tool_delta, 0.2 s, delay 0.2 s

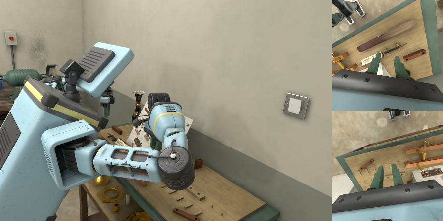R -10 467 912, 0 100 1, -59 -1 81, 22. L -329 524 1477, 0 100 -1, 3 1 100, 36. Base. Camera 1487, 2 30 95, 100 -7 0

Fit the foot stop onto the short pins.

R505469482501500500500 L489549530499500534500
